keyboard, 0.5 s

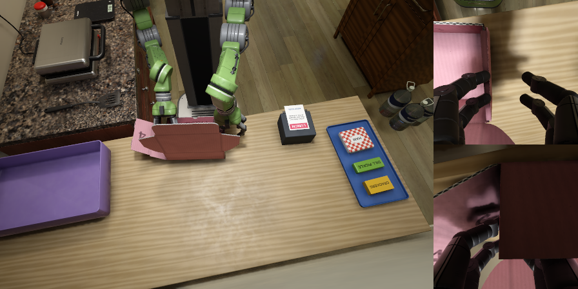R -239 850 442, 0 66 -75, 100 0 1, 0, tips 18 -5 146, 18 7 146, -18 6 145, -18 -6 146. L 18 801 442, 11 99 0, 99 -11 0, 43, tips 18 29 147, 18 -29 146, -18 -29 146, -18 29 146. Base. Camera 897, -4 90 43, 100 4 0

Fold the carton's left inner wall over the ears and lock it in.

L> f19 z2 thumb 0 1 0 middle 0 -1 1
